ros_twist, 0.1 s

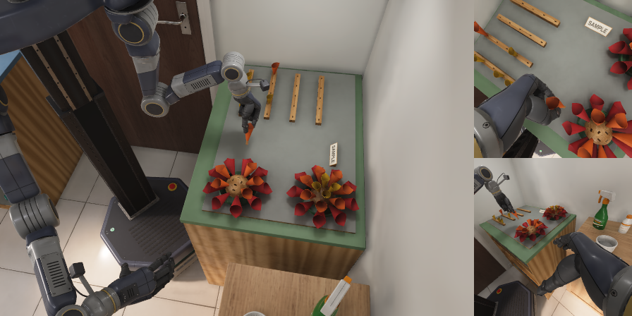R 500 -123 174, -55 42 -72, 52 85 10, 96, tips 15 -12 123, 21 106 124, 4 106 125, -13 107 122, -28 104 102. L 325 387 135, 34 -49 -81, 13 -82 55, 7, tips 15 -31 123, 16 -60 125, 7 -45 63, -10 -42 56, -22 -41 51. Base. Camera 899 -103 1066, -45 34 -83, 65 76 -5

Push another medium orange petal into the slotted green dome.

right_twist: {linear: {x: 0.000, y: 0.000, z: 0.000}, angular: {x: 0.00, y: 0.00, z: 0.00}}
right_gripper: {position: 0.096}
right_thumb: {thumb_x: 0.000, thumb_y: 0.000, thumb_z: 0.000}
right_index: {index_x: 0.000, index_y: 0.000, index_z: 0.000}
right_middle: {middle_x: 0.000, middle_y: 0.000, middle_z: 0.000}
right_ring: {ring_x: 0.000, ring_y: 0.000, ring_z: 0.000}
right_little: {little_x: 0.000, little_y: 0.000, little_z: 0.000}
left_twist: {linear: {x: 0.033, y: -0.152, z: -0.019}, angular: {x: -0.28, y: -0.01, z: 0.63}}
left_gripper: {position: 0.000}
left_thumb: {thumb_x: 0.000, thumb_y: 0.000, thumb_z: 0.000}
left_index: {index_x: 0.000, index_y: 0.000, index_z: 0.000}
left_middle: {middle_x: 0.000, middle_y: 0.000, middle_z: 0.000}
left_ring: {ring_x: 0.000, ring_y: 0.000, ring_z: 0.000}
left_little: {little_x: 0.000, little_y: 0.000, little_z: 0.000}
cmd_vel: {linear: {x: 0.000, y: 0.000}, angular: {z: 0.00}}
